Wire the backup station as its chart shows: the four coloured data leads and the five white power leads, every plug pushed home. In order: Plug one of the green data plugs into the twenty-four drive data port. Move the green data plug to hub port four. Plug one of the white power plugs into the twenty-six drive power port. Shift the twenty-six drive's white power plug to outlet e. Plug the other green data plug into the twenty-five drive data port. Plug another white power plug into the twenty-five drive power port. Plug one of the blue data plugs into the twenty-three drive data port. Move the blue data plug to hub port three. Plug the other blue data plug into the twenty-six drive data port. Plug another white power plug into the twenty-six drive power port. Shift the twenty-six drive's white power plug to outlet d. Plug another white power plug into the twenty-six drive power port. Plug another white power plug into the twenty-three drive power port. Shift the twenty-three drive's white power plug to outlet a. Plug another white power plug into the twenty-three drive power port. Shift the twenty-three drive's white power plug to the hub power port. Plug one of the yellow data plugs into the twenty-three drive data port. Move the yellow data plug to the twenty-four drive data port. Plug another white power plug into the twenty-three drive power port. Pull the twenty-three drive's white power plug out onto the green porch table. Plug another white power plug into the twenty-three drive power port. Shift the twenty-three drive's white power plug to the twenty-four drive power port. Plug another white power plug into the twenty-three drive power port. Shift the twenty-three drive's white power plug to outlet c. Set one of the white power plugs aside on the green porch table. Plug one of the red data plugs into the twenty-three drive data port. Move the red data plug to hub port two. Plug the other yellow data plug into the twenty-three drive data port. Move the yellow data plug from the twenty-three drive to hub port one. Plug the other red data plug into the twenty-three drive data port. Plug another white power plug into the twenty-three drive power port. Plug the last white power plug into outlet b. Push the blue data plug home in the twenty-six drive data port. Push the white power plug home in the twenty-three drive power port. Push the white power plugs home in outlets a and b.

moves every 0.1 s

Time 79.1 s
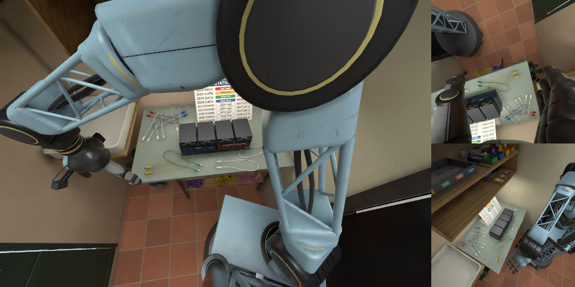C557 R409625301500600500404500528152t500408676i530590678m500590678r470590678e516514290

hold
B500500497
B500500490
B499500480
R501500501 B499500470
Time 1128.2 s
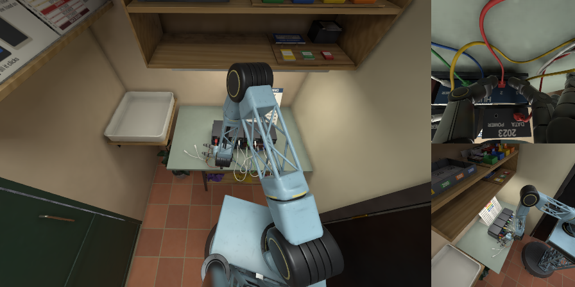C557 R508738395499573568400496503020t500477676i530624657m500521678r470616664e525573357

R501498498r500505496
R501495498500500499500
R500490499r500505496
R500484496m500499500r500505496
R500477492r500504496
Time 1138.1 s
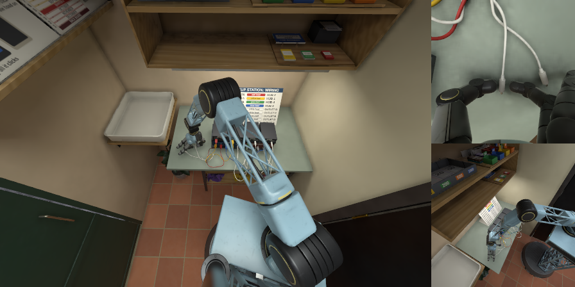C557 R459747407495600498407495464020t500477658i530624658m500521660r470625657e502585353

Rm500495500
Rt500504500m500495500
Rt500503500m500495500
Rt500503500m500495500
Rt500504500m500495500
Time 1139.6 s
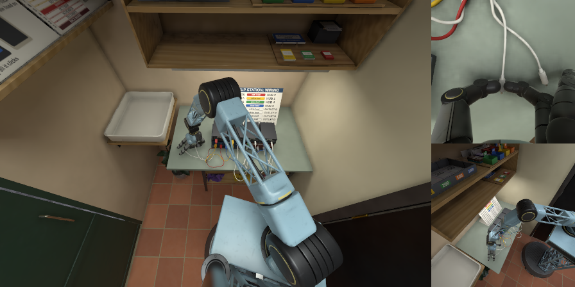C557 R459746407495600498407494464004t500484658i530620662m500511660r470621661e502585353

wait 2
Rt500502499m500497499
Rt500499500m500499500
Rm500501500
Rt500499500
Rt500499500m500502500
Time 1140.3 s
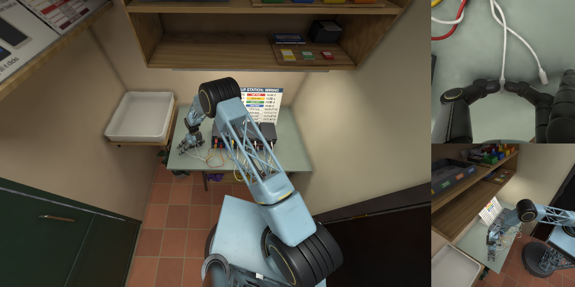C557 R459746407495600498407494464006t500482658i530620661m500512660r470621661e502585353

Rt500498500
Rt500494500m500506500
Rt500493500i500502498m500508500r500502498
Rt500496500i500503497r500503497
Rt500499500m500504500
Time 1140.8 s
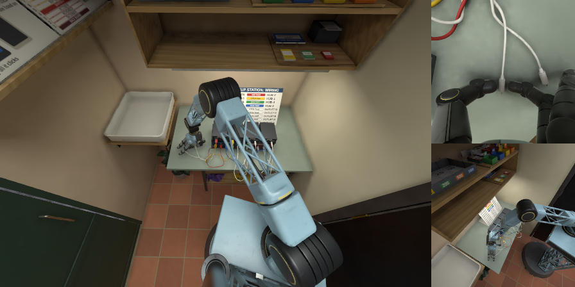C557 R459747407495600498407494464019t500477658i530620661m500519660r470621661e502585353

Ri500505496r500505496
hold
R500499499
R500498499
hold
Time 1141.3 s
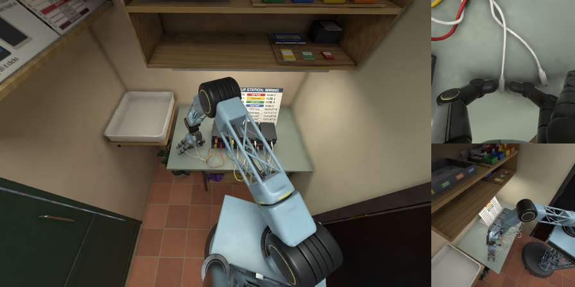C557 R459746406495600498407494464020t500477658i530625657m500520660r470625657e502584353

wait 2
Rt500504500m500496500
Rt500506500m500495500
Rm500495500
Rt500504500m500494500
Rt500503500m500495500
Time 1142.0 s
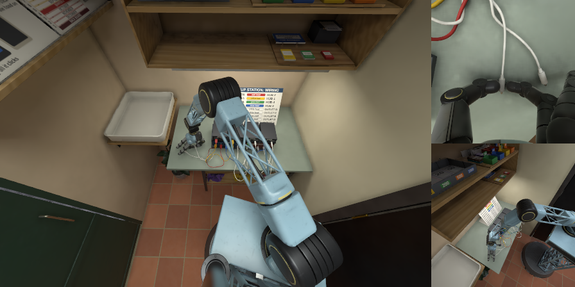C557 R459746407495600498407494464009t500482658i530625657m500515660r470625657e502584353

Rt500503500m500494500
Rt500504500m500494500
Rt500500499m500499499r500499500
R501500500t500502497i500498502m500495496r500497502
Rt500504497i500496503m500493496r500496504
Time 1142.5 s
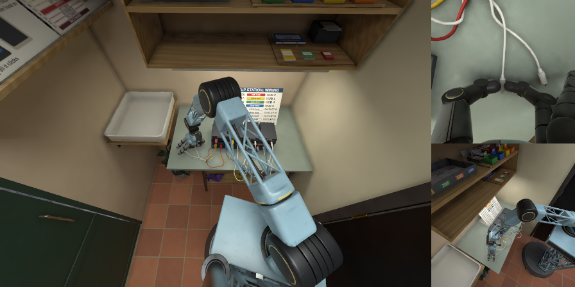C557 R459746407495600498407494464004t500484658i530625657m500511660r470623658e502584353

hold
Rt500505498i500497502m500493497r500495504
Ri500496504m500492496r500498502
R500500500t500506497i500495504m500491495r500499501
hold
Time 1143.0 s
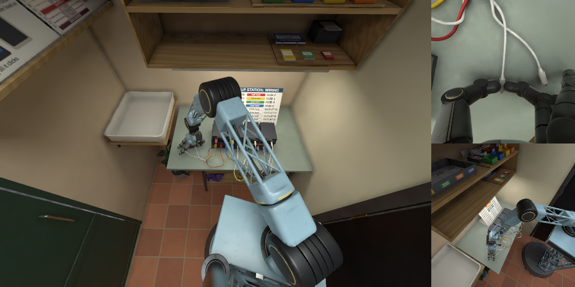C557 R459746407495600498407494464004t500484658i530618662m500511660r470618663e502584353

Rt500507497m500490495r500501499
Rt500507496i500497502m500489494
hold
Rt500508496i500497502m500487493r500498502
Rt500509495r500496503
Ri500498502m500486492
hold
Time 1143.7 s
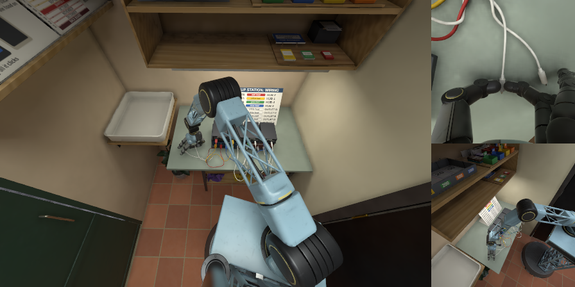C557 R459746407495600498407494464004t500484658i530613666m500511661r470615665e502584353

Rt500510495i500497502m500484491r500498502
Rt500510494i500498501m500484490r500497502
hold
Rt500511493i500498501m500482489r500499500
Rt500512493r500498501
Ri500497502m500481488r500497502
Rt500513492r500495503
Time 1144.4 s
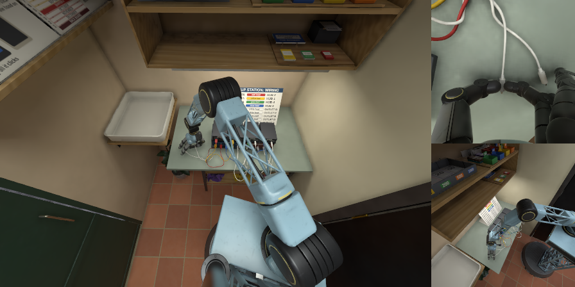C557 R459746407495600498407494464004t500484659i530608669m500511661r470610668e502584353

Ri500498501m500480487r500495503
hold
Rt500514492i500498501m500478486r500497502
R500499500
R500496500t500515491i500498501m500477485r500498501
R500491500t500515490i500497502m500476484r500497501
R500486500
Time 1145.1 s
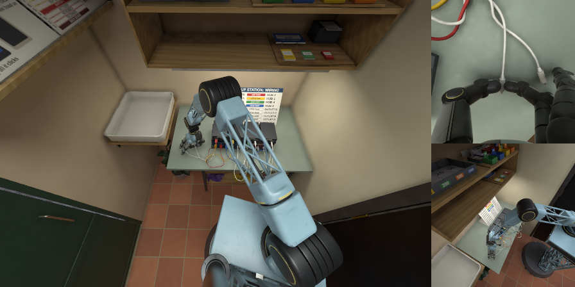C557 R459744407495600498407494464004t500484659i530604671m500511661r470604672e503583352

R500482500t500516489i500497502m500475482r500498501
R500478500
R500481500t500517489i500498501m500474481r500498501
R500489500
Rt500518488i500498501m500473480r500498501
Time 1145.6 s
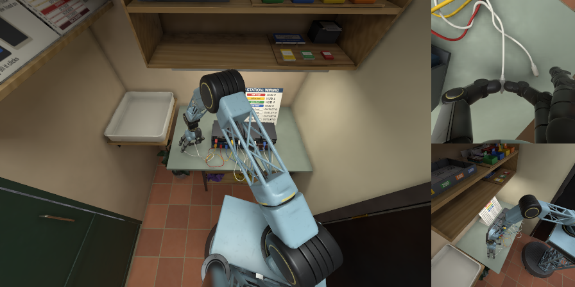C557 R459736407495600498407494464004t500484659i530601673m500511661r470601673e504577350

R500500500i500497501m500472479r500498501
hold
Rt500519487i500497501m500471478r500497501
Ri500505498r500505498
Ri500516490r500516490
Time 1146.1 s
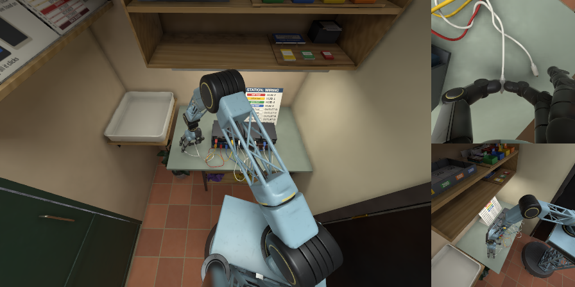C557 R459736406495600498407494464004t500484659i530598675m500511661r470598674e504577350

Ri500518489r500518489
Ri500517488r500517488
Ri500513490r500512491
Ri500510492r500509493
Rr500507494
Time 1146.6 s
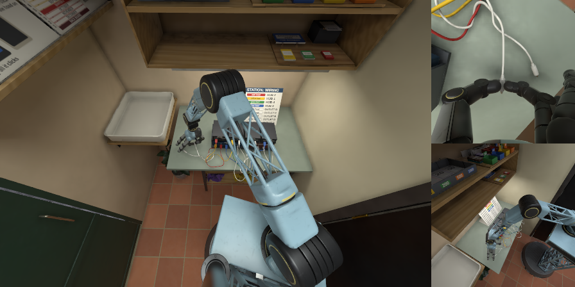C557 R459736406495600498407494464004t500484659i530622659m500511661r470622659e504577350

Ri500504496
hold
hold
R503495497501502499500
R505489494501504499500
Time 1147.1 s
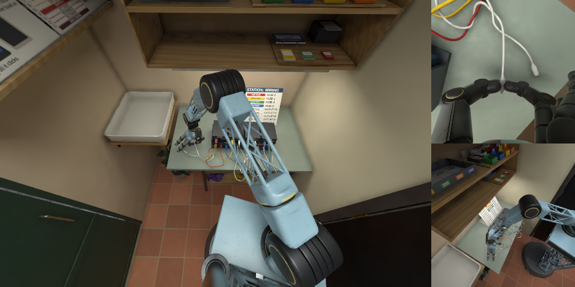C557 R459736406495600498407495464004t500484659i530625655m500511661r470626655e504576350

R507483491501506500500
R510480489500508500500
R513478486500509499500
R515478483500510499500
R518480481500511499500
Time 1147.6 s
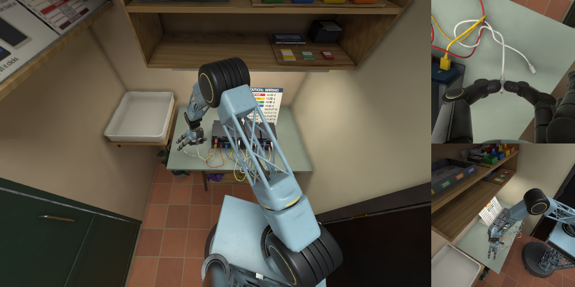C557 R464726400496600500402496479004t500484659i530625656m500511661r470626655e505563344

R521482481500511499500
R523485480500511499500
R522486480500511499500
R524488480500511499500
R524489480499510499500e502481486
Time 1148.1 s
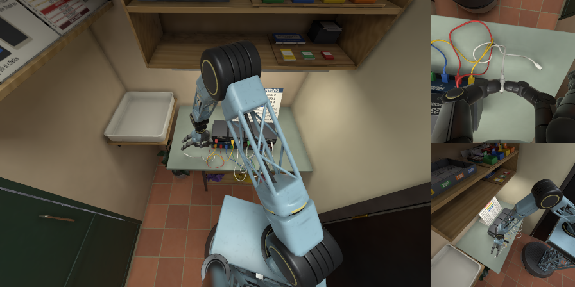C557 R476718390497600502400497499003t500484659i530625656m500511661r470626655e508551336

R524490479499510499500e503482486
R524490480500511499500
R526491480500511499500
R527492481500510499500
R528494481499510499500
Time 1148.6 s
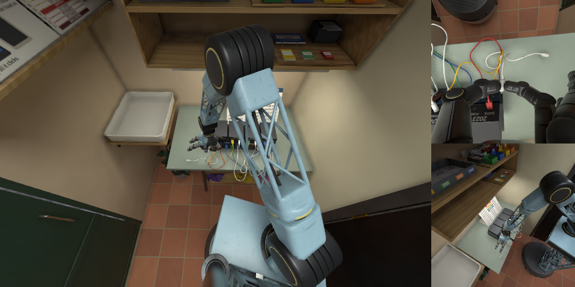C557 R489713380498600503402498517003t500484659i530625656m500511661r470626655e511542330

R527495482499511499500
R528495483499511499500
R528496483500510499500
R530499484499510499500
R530500485499510500500
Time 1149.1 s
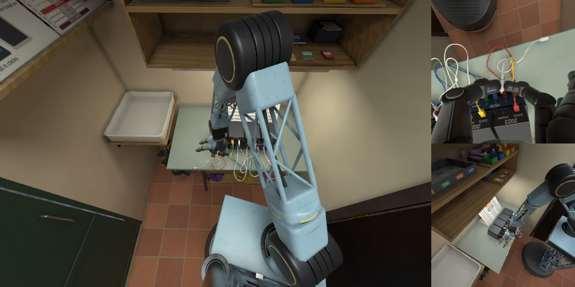C557 R503712371499600502407499536003t500484659i530625656m500511661r470626655e517536327

R531501487499511500500
R531501487499511499500
R531502488499511499500
R531502489500510500500
R532503491500510500500
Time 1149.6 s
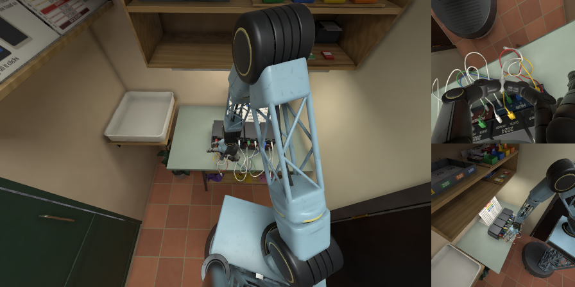C557 R519713365500600502415499553003t500484659i530625656m500511661r470626655e525534328

R532503492499510500500
R530504495499510499500
R529504497499509499500
R526504498500508500500
R522503498500507500500
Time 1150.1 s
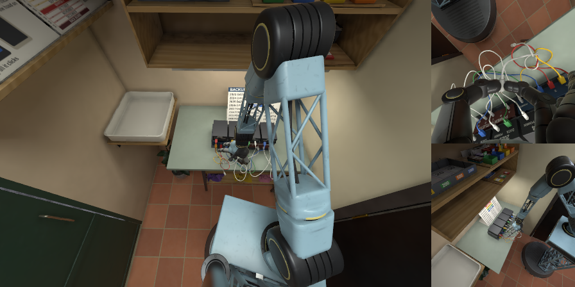C557 R534715362500600501425500566003t500484659i530625656m500511661r470626655e535534332

R517503498500506500500
R513502499499504500500
R508501499500502500500
R503500500500501500500
hold
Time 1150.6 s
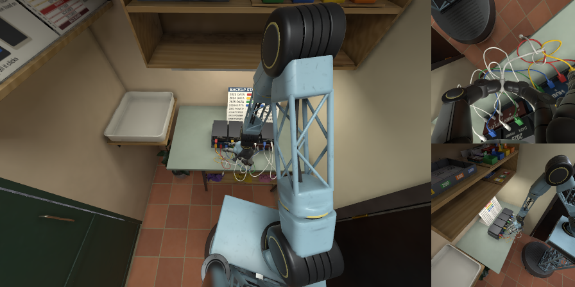C557 R539716362500600501430500571003t500484659i530625656m500511661r470626655e539535333

hold
hold
hold
hold
hold
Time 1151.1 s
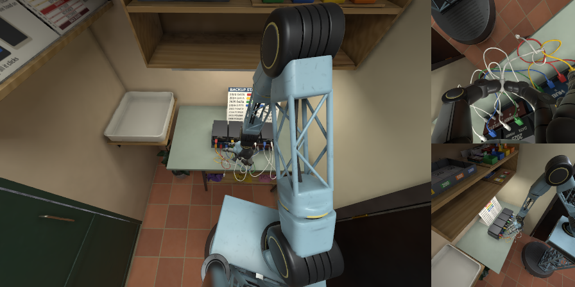C557 R540716362500600500430500571003t500484659i530625656m500511661r470626655e539535333

hold
hold
hold
hold
hold
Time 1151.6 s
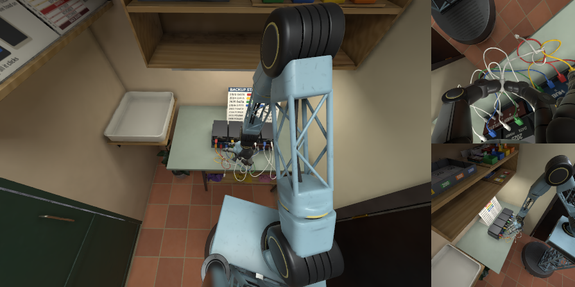C557 R540716362500600500430500571003t500484659i530625656m500511661r470626655e539535333

hold
hold
hold
hold
hold
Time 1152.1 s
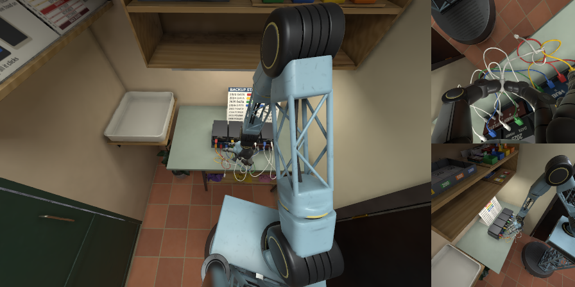C557 R540716362500600500430500571003t500484659i530625656m500511661r470626655e539535333

hold
hold
hold
hold
hold
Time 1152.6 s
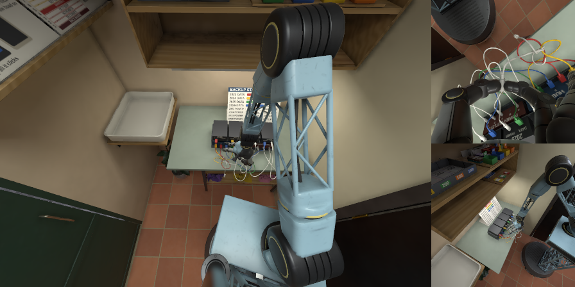C557 R540716362500600500430500571003t500484659i530625656m500511661r470626655e539535333

hold
hold
hold
hold
hold
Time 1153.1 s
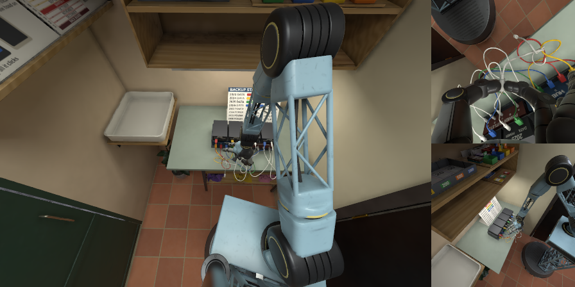C557 R540716362500600500430500571003t500484659i530625656m500511661r470626655e539535333

R496496502500497500500
R491492505500494500500
R485487507500492500500e485493489
R482485509500490500500e483492487
R478483511500488500500e484491486
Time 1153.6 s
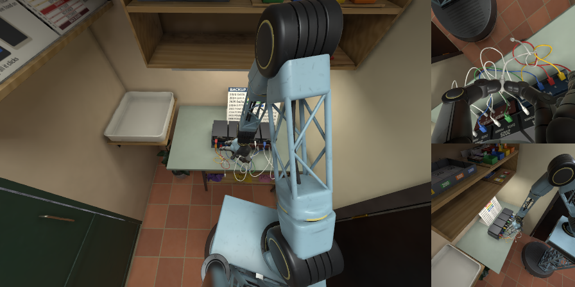C557 R534711364500600501423500563003t500484659i530625656m500511661r470626655e534532329

R477481512500487499500e487491486
R475481513500486499500e487491486
R474483513500486500500e488494488
R473486514500486500500e489496491
R472488515500486500500e490498494
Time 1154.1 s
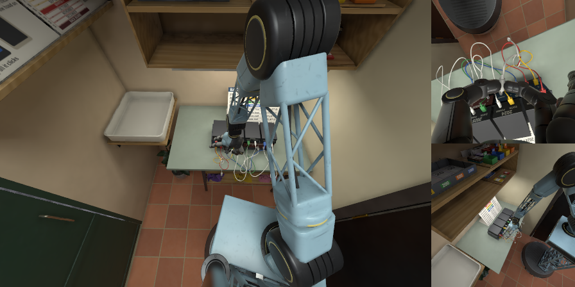C557 R521702371501600501410500543003t500484659i530625656m500511661r470626655e528529323

R471491515500486500500e489501497
R471494515500487500500
R471496516500487500500
R471498517501487500500
R471500516500487500500
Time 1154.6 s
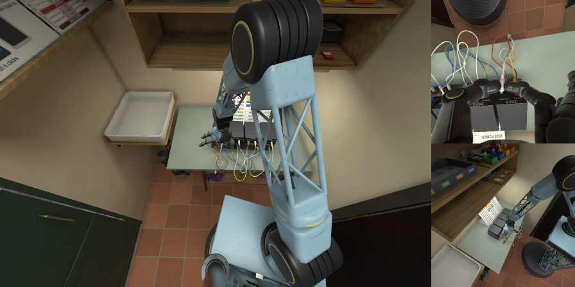C557 R506699379501600501402501520003t500484659i530625656m500511661r470626655e522530323

R470502516500486500500
R471503517500487501500
R471504517500487501500
R472505517500487500500
R472506517501486500500
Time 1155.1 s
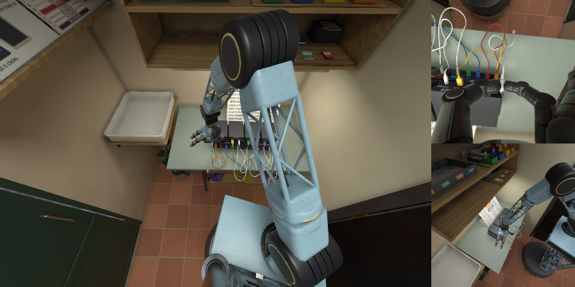C557 R491701388501600501400501496003t500484659i530625656m500511661r470626655e517537328

R472508517501487501500
R474509518500487501500
R475510519500487500500e488520514
R475512519500487500500e488520513
R474513518500487501500
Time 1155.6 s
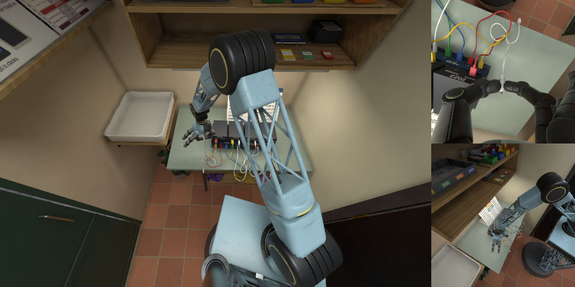C557 R477706397501600501404501472003t500484659i530625656m500511661r470626655e512546335

R476514518500487501500
R477514519500487501500
R477515519500487500500
R477516519501486500500
R478517518501487501500
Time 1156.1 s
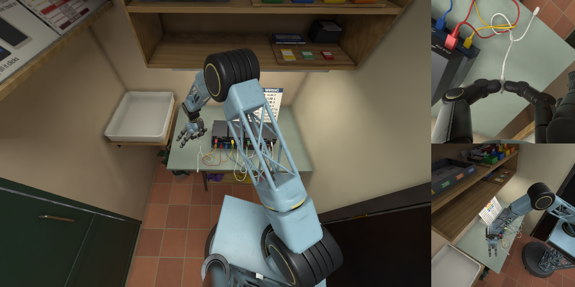C557 R465714407501600500413501450003t500484659i530625656m500511661r470626655e508559343

R480517517500488501500
R483517515500488501500
R485516514501489500500
R487514511501491501500
R490511508500494501500
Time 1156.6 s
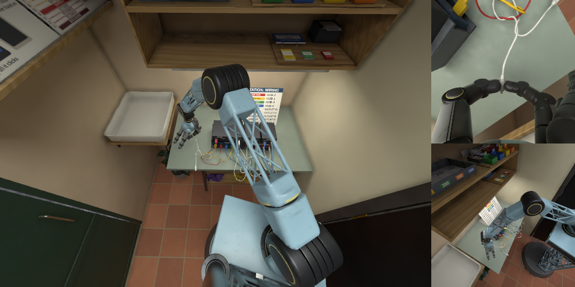C557 R457721414500600500424501435003t500484659i530625656m500511661r470626655e506572349

R494509507500495500500
R496505504
hold
hold
hold
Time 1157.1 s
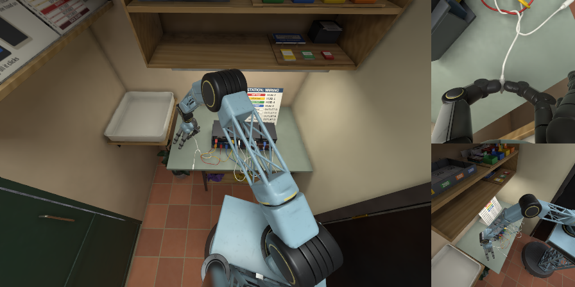C557 R454725416500600500428500430003t500484659i530625656m500511661r470626655e505576351

hold
hold
R506495491500502501500
R512491480499505502500
R519486469499510502500
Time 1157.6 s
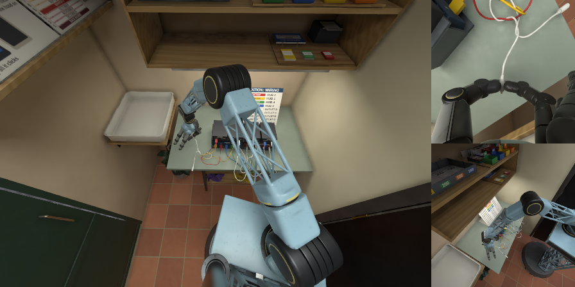C557 R457723411499600500425499434003t500484659i530625656m500511661r470626655e507571349

R524484463498513503500e512463485
R533483460497517503500
R543483462497520503500
R553483468497521503500
R558484475498521502500
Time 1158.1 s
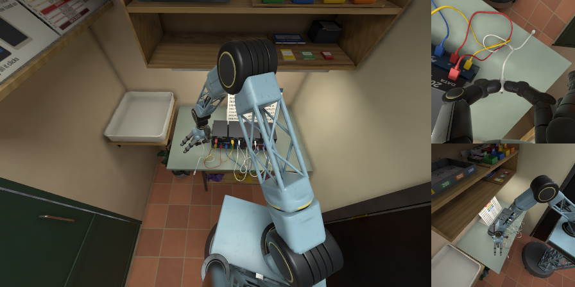C557 R478714393493600498408493462003t500484659i530625656m500511661r470626655e518552342

R561488480498521501500
R561493482498521501500
R558501486498520500500
R553509491499519500500
R539516503499516500500e513507509
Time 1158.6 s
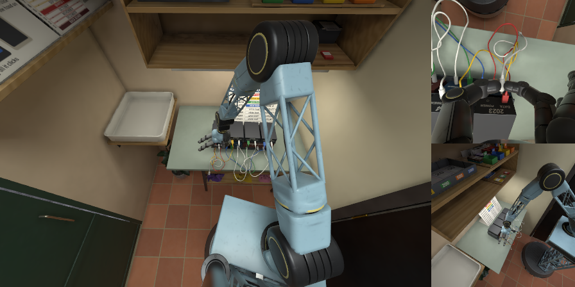C557 R506714386491600500400491497003t500484659i530625656m500511661r470626655e534542339

R526520514499513499500e505515514
R512519520500507499500e500519515
R505516519e499517513
R501508511
R500503503500500500500
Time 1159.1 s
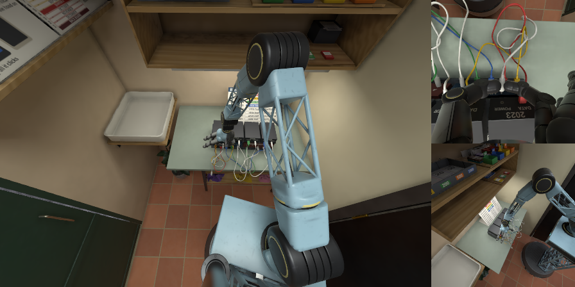C557 R511722393491600500401491506003t500484659i530625656m500511661r470626655e536550345

hold
hold
hold
hold
R500500511501500500500
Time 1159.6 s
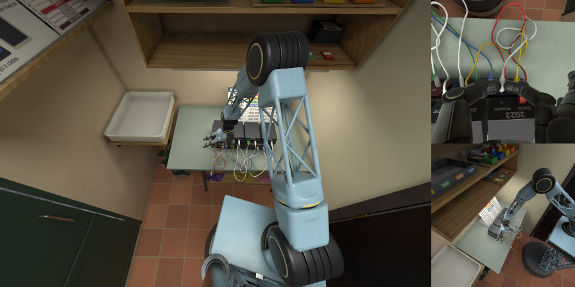C557 R511722393491600500401491506003t500484659i530625656m500511661r470626655e536550346

R500501520502501500500
R500501517
hold
hold
hold
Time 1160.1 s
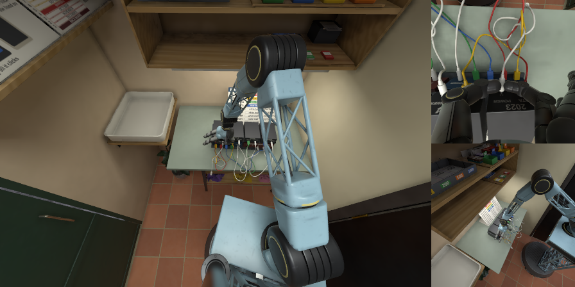C557 R511722399491600502401491507003t500484659i530625656m500511661r470626655e536552347

hold
hold
hold
R500499501496499500500
R501498503492498500500
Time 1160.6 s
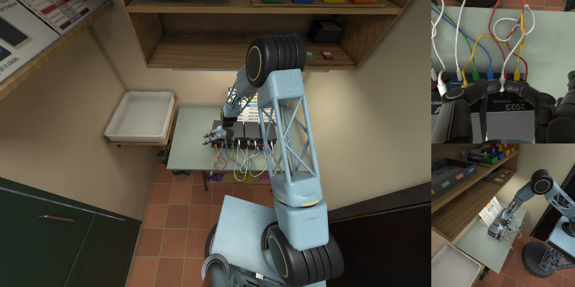C557 R511722399491600499401491506003t500484659i530625656m500511661r470626655e536552347

R501499505493498500500
R501499506
R500500504499500500500
R500500506
R501500507
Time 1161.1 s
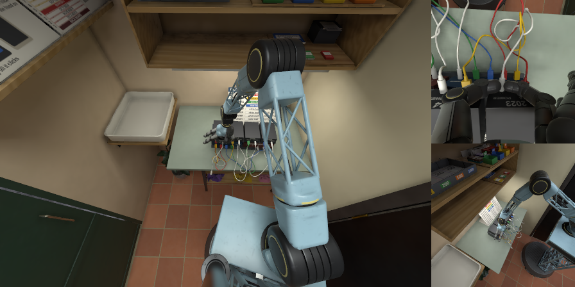C557 R511721401491599494400492505003t500484659i530625656m500511661r470626655e537554349

R501500507
R500500508
R501500509
R501500510
R501500511
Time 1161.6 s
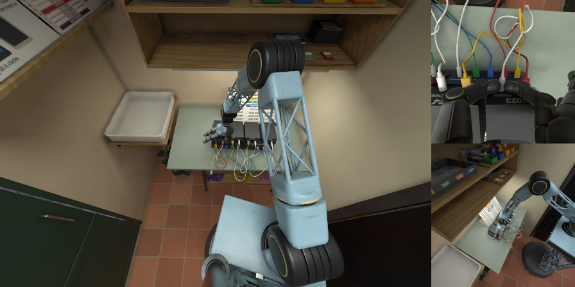C557 R511722403491599494401492506003t500484659i530625656m500511661r470626655e538555350

hold
Ri500500501
R500500507
R500500504i500501500
R500500502
